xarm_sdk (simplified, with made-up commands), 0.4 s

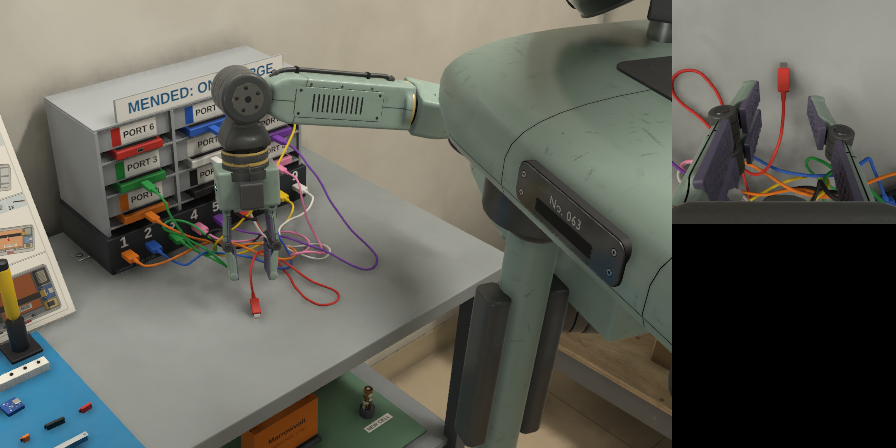R 567 264 71, -18 2 -98, 9 100 0, 40. Base. Camera -392 490 737, 80 -29 -52, -33 -94 2
arm.set_servo_cartesian([567.4, 263.8, 70.5, -180.0, -10.3, 174.9])
arm.set_gripper_position(284)
base.move(0.0, 0.0, 0.0)

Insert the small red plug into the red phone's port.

arm.set_servo_cartesian([561.0, 264.2, 54.0, -180.1, 4.7, 174.6])
arm.set_gripper_position(142)
base.move(0.1, 0.0, 0.0)
